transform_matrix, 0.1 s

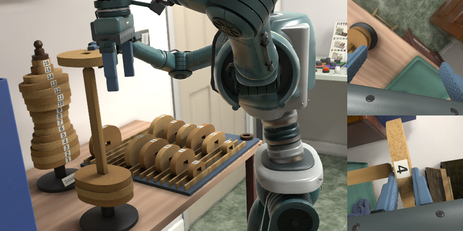R 466 61 474, 3 100 -1, 1 1 100, 21. L 316 327 468, 0 0 -100, 0 100 0, 110. Base. Camera 64 1143 654, 18 -94 -31, -98 -16 -8
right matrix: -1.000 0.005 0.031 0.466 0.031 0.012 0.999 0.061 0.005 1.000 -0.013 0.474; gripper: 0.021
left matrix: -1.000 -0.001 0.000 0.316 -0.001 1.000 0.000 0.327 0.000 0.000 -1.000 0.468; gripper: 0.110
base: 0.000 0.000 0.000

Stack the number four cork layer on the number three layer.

right matrix: -1.000 0.006 0.030 0.466 0.030 0.012 0.999 0.061 0.006 1.000 -0.012 0.468; gripper: 0.000
